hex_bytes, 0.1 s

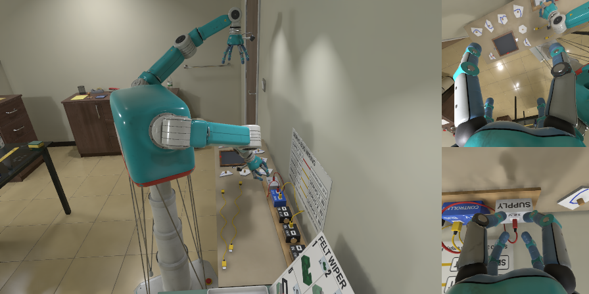R 199 774 1180, 57 82 3, 58 -43 69, 40, tips 0 -29 125, 26 0 124, 0 25 123, -24 0 123. L 70 216 1429, 0 100 0, 44 0 -90, 126, tips 0 73 123, 73 0 123, 0 -73 123, -73 0 123. Base. Camera 868, -2 45 89, 100 4 0

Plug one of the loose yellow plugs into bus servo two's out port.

8227F17D68408728CEAE7800800800800800800800800800800800800800800800800800800000800800800800800800800800800800800800800800800
